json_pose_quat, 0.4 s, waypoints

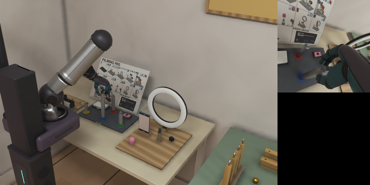R 467 51 936, -1 0 -100, 80 -60 -1, 27, tips 15 26 124, 24 67 125, 6 68 125, -10 40 66, -22 40 58. Base. Camera -679 -1016 1781, 72 50 -47, 58 -81 2
{"arm": {"position": [0.467, 0.051, 0.936], "rotation": [0.001, -0.895, -0.447, 0.004], "gripper": 0.027, "thumb": [0.015, 0.026, 0.124], "index": [0.024, 0.067, 0.125], "middle": [0.006, 0.068, 0.125], "ring": [-0.010, 0.040, 0.066], "little": [-0.022, 0.040, 0.058]}, "base": [0.000, 0.000, 0.000]}

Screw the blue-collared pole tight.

{"arm": {"position": [0.465, 0.051, 0.937], "rotation": [0.001, -0.605, -0.796, 0.002], "gripper": 0.017, "thumb": [0.014, 0.027, 0.125], "index": [0.024, 0.059, 0.126], "middle": [0.006, 0.060, 0.126], "ring": [-0.010, 0.040, 0.065], "little": [-0.021, 0.039, 0.059]}}
